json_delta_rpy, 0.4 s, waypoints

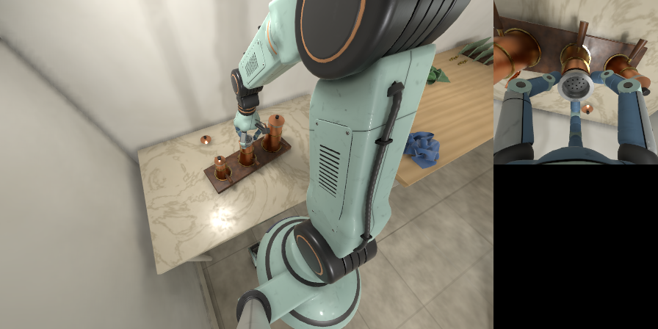R 427 -4 173, -1 0 -100, 16 99 0, 52, tips 0 -33 146, 29 17 146, -30 17 146. Base. Camera 30 181 701, 47 -22 -86, -42 -91 0

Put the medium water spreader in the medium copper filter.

{"arm": {"position": {"x": 0.1, "y": 0.0, "z": -12.2}, "grip": 0.26, "thumb": {"thumb_x": 0.0, "thumb_y": 8.0, "thumb_z": -2.0}, "index": {"index_x": -10.0, "index_y": -6.0, "index_z": -3.0}, "middle": {"middle_x": 10.0, "middle_y": -6.0, "middle_z": -3.1}}, "base": {"forward": -0.1, "left": 0.1, "turn_left": 0.0}}
